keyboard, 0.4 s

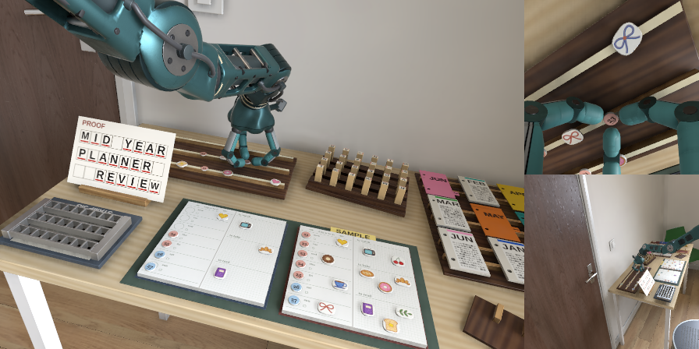R -1 388 690, -2 100 1, 28 1 -96, 20, tips 0 -19 136, 16 9 136, -16 9 136. Base. Camera 410, 4 51 86, 100 -8 0

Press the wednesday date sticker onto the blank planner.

> x12 thumb 0 7 0 index -6 -3 0 middle 6 -3 0
